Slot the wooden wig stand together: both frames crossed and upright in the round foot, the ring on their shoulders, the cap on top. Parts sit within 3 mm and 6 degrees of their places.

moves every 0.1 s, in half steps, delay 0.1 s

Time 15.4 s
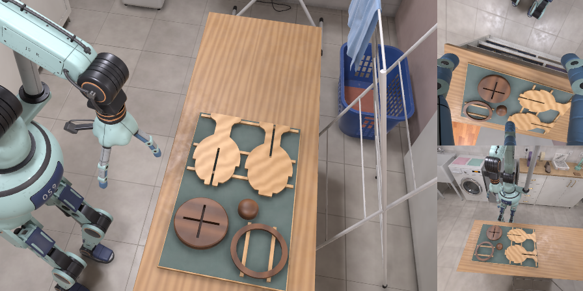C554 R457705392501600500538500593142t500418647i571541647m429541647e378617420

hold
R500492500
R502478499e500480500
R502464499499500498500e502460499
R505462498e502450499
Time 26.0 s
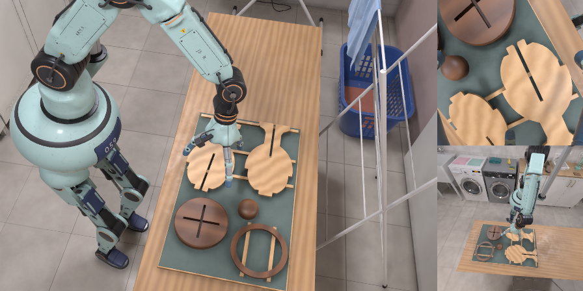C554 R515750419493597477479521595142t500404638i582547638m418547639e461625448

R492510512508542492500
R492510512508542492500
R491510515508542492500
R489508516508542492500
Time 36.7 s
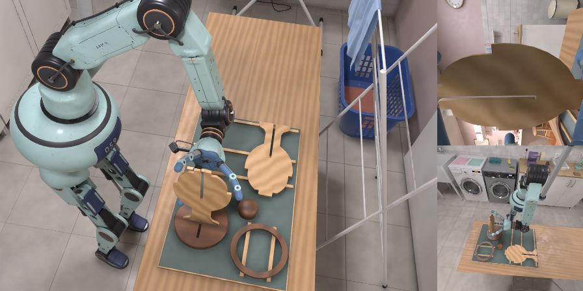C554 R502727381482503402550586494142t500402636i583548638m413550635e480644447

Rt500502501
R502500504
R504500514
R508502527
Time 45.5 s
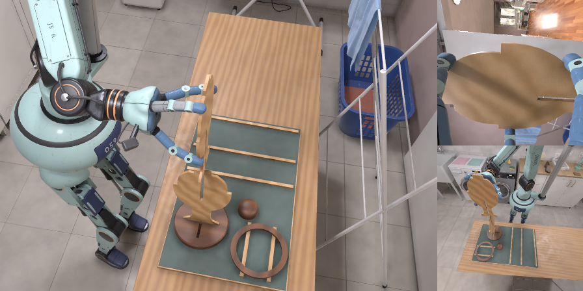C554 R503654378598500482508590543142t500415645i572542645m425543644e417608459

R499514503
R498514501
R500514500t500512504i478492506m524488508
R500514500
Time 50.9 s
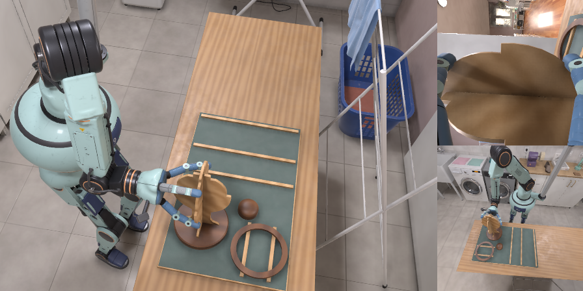C554 R503723377598500482508589546142t500416644i571542645m425544644e440636403

R501506506496500500500t498510504m526488508
R501506506495500502500t498510504
R501508506t498511503
R500508504497500499500t498511503i477492506
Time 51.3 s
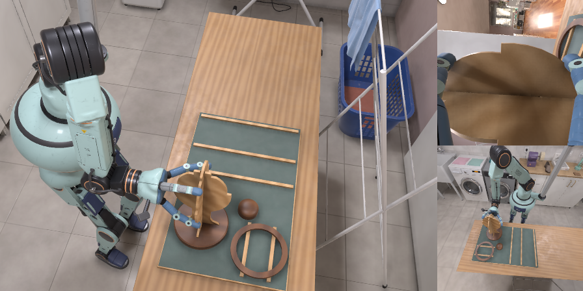C554 R503724378598500482508590543142t500415645i571542645m425544644e441637403

R501508502t498511503
R500506500t498510503
Rt498511504
R500500500t498512504
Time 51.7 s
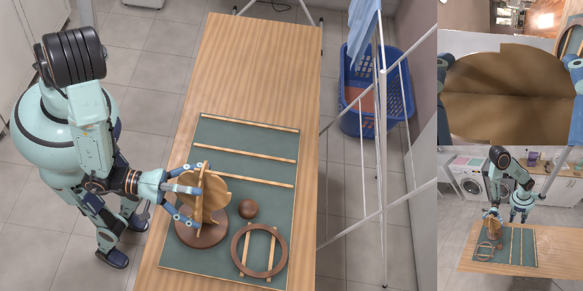C554 R503725378598500482508590542142t500415644i571541646m424543644e442639402

Rt498512504i478493506
Rt498512504
Rt498512504
Rt498512504
Rt498512504
Rt498510503i482493505m522491507
Rt499504502i492497503m509496504
Rt500499500i501500500m499500500
Rt500497499i502502499m498501498
Rt500496498i504503498m496503497
Rt500487491i512508491m489507490
Rt500490493i511506492m490507491
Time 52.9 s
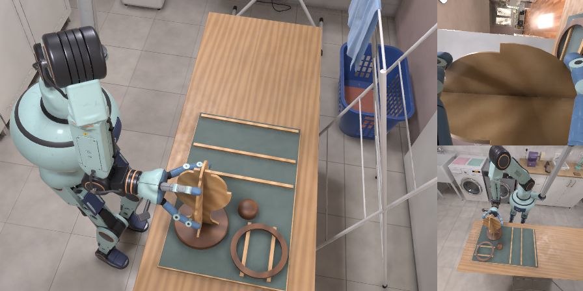C554 R503725378598500482508590542142t500411643i574543645m422544642e442639402

Rt500495496i507504494m496503496
Ri502501498m502500501
Rt500502501
Rt500501501
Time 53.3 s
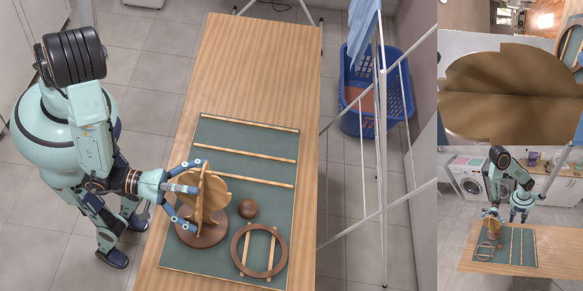C554 R503725378598500482508590542142t500403637i583548638m415549636e442639402

R490500502m501499501
R476500504
R458498508
R442494508
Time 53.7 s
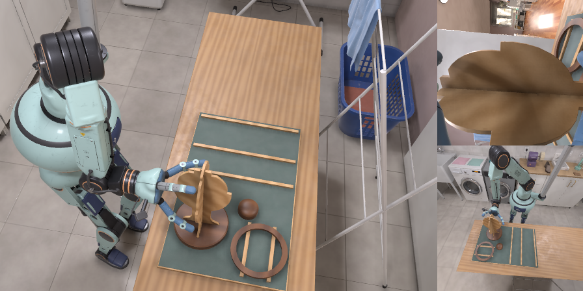C554 R500725379598500482508590542142t500404638i583548638m417548638e440639401

R422482501
R406468491501500502500
R417450469501502506500
R439432450498504512500
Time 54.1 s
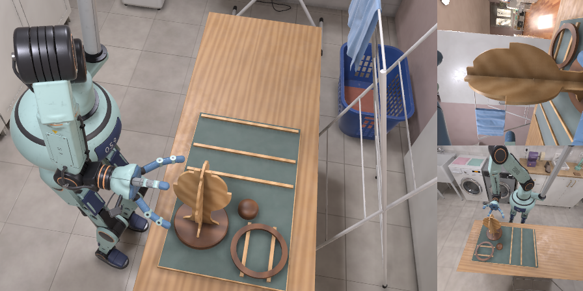C554 R481720377598501481507590543142t500404638i583548638m417548638e423631403

R472422436494506522500
R501420428490512533500
R526426425490520537500
R543432424492526536500
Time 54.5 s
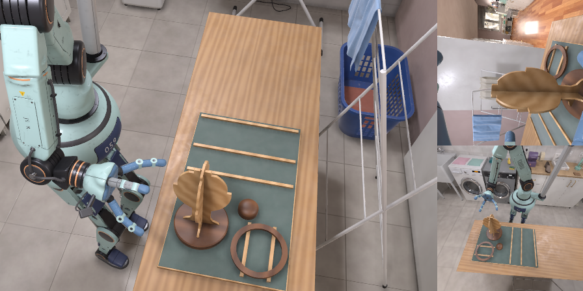C554 R477704363595518474493592538142t500404638i583548638m417548638e420616426

R556442428496530530500
R565452434502532525500
R576468443507534521500
R583482451510536518500
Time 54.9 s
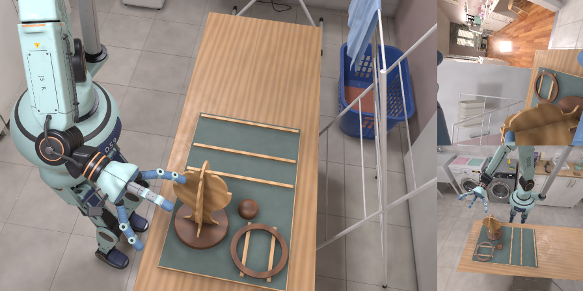C554 R490692347581537455481589541142t500404638i583548638m417548638e423612440

R586500462515536513500
R589514474516538513500
R589532485522538515500
R585546496526538515500
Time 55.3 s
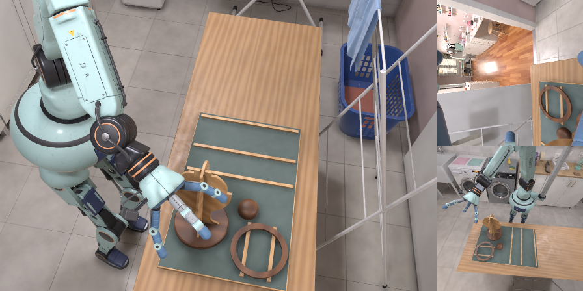C554 R508694339562551441485582555142t500404638i583548638m417548638e432614438

R580556504528538514500
R573564512528534514500
R565570520529532516500
R559574525531532517500
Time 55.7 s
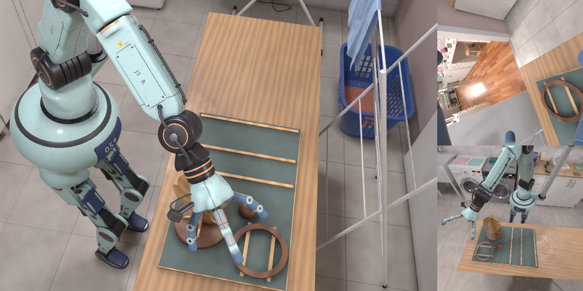C554 R524708340539570440495567574142t500404638i583548638m417548638e447622431

R551578528533530516500
R545580528535528515500
R540580531537526514500
R536580532537524514500
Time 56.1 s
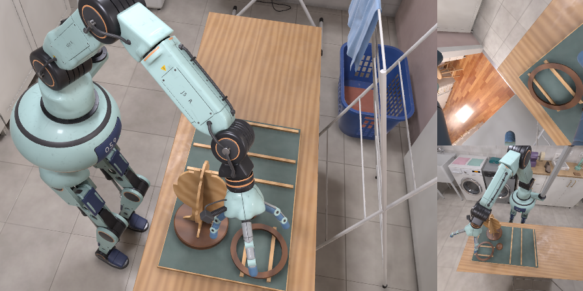C554 R534725347517587454507545589142t500404638i583548638m417548638e463636424

R530580533539522514500
R528584534542520510500
R523582532540518507500
R517578530535514505500
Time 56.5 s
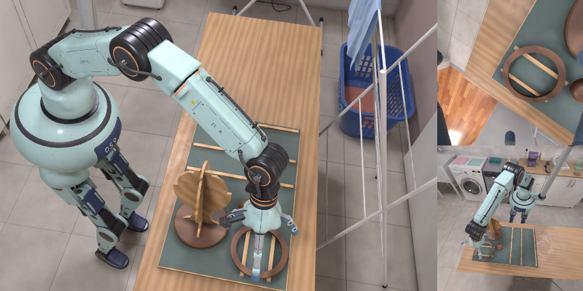C554 R540744355502598481519518596142t500404638i583548638m417548638e474655416

R513566525527508501500
R508554518518506501500
R505540511511504500500
R503528507506502499500
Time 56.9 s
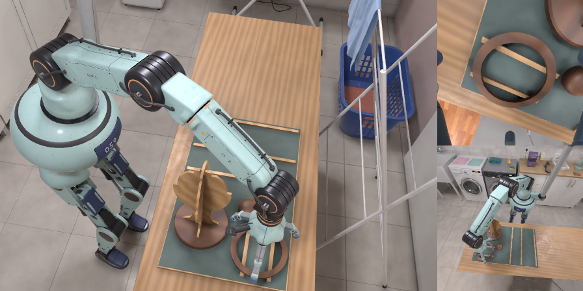C554 R543757361499600498525502597142t500404638i583548638m417548638e478666411

R501514502
hold
hold
hold
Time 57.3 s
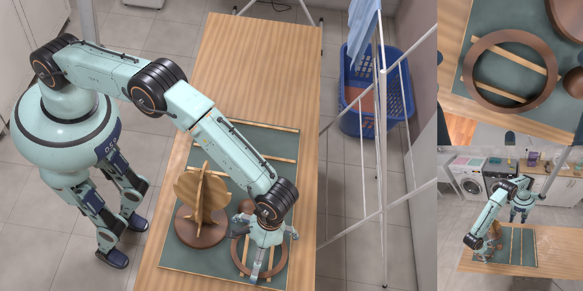C554 R543760362500600500526500597142t500404638i583548638m417548638e478667411

R500512500
R500522500
R501526502501500497500
R500524500
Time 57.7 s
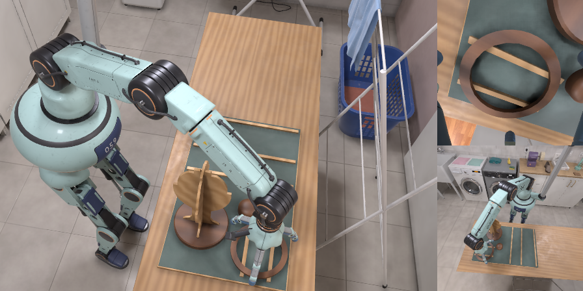C554 R543763362500600500526500597142t500404638i583548638m417548638e478669411

R498520501
R500514500
hold
R500502500
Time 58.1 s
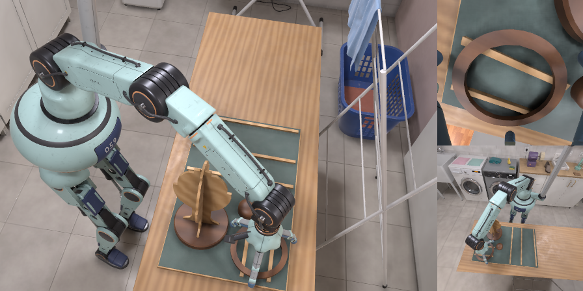C554 R543767362501600501526499597142t500404638i583548638m417548638e479670410

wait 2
Rt500506504i495497504m505497504
Rt500512508i490494508m510494508
Rt500512507
Rt500510505i490494506m510494506
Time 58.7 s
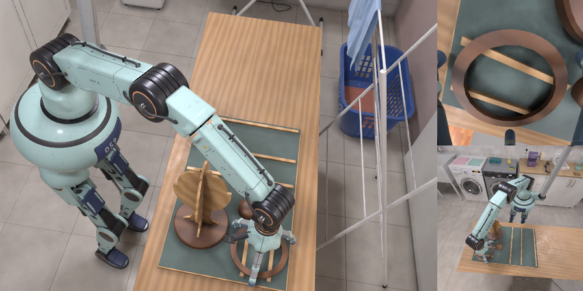C554 R543767362501600501526499597142t500409641i580546641m420546641e479670410

Rt500508502i489493503m511494503
Ri493496502m505497502
Rt500495498i499499501m502499501
Rt500501500i492496504m509495504
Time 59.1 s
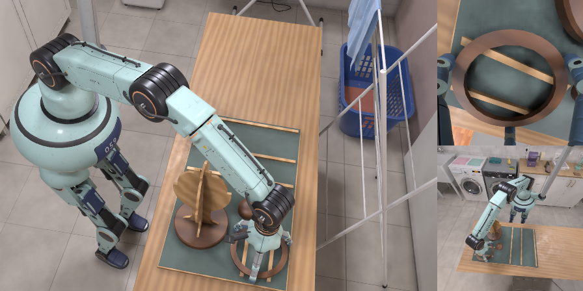C554 R543767362501600501526499597142t500418645i571541645m428541645e479670410

Rt500507503i484491506m517490506
Rt500511503i481490506m519490506
R500498500
R500486500
R502470499
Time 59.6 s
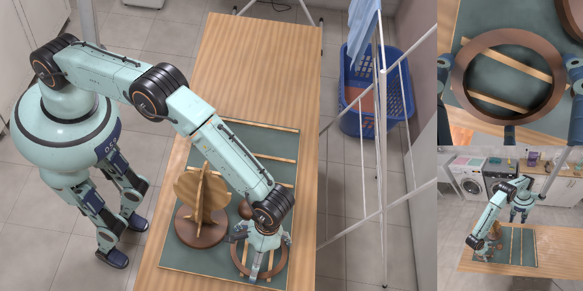C554 R543766362501600501526499597142t500417645i570539647m430539647e478669411

R505450502
R511432504
R515412504
R517400508
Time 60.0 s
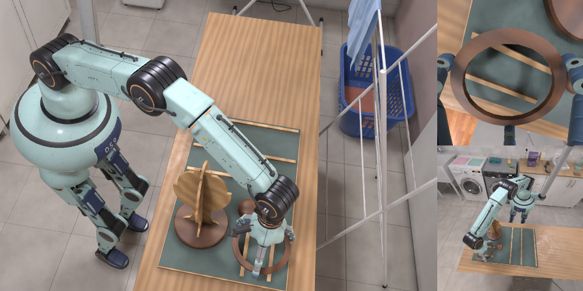C554 R545754362501600500526499597142t500417645i570539647m430539647e477664412

R516394511
R512394512
R506392513
R498394516
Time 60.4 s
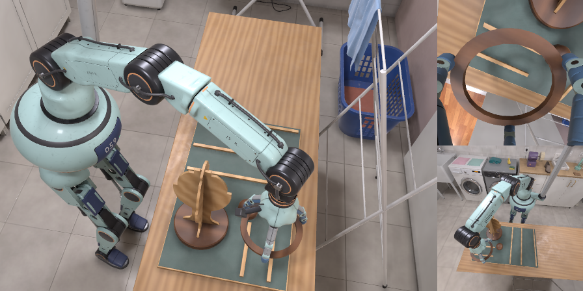C554 R548730365501600500526499597142t500417645i570539647m430539647e476659415

R486396519
R477398521
R462404523
R448410527
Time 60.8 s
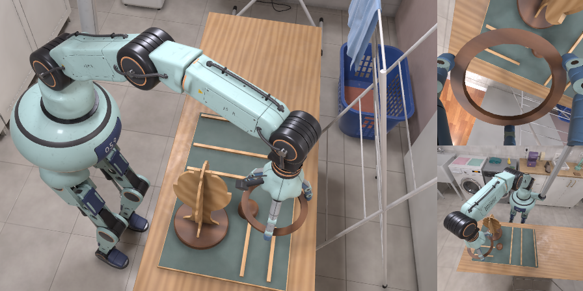C554 R544708369501600500526499597142t500417645i570539647m430539647e471647420

R431424528
R417438530
R406456530501500502500
R403478527
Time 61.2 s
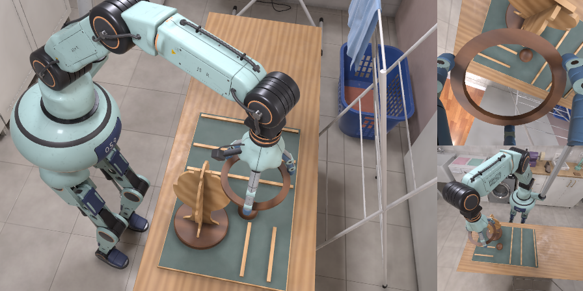C554 R528692375502600500526499597142t500417645i570539647m430539647e455628429

R410498524
R421512519
R440522513
R458528509
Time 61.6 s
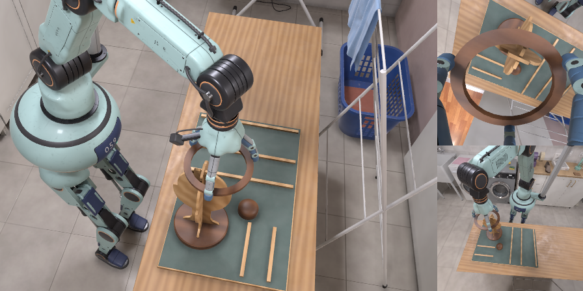C554 R511692379501600500526499597142t500417645i570539647m430539647e444619435

R476526504
R490520502
R498512501
R500504500
